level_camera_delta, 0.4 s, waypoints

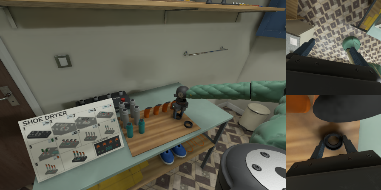R 266 636 697, 0 100 0, 90 0 44, 56. L -837 121 -107, 0 100 0, 81 0 58, 110. Base. Head -35 33. Camera 661, 0 54 84, 100 0 0

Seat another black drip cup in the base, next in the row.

R471392510500500500490 L501500499 B500500500 E500500
